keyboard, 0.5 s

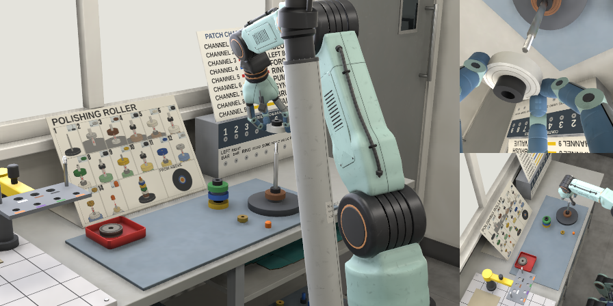R 101 418 1621, 21 91 37, -87 0 50, 36, tips 0 -58 152, 7 7 147, -8 7 147. Base. Camera 1457, 0 29 96, 100 0 0

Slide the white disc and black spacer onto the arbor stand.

> f23 x15
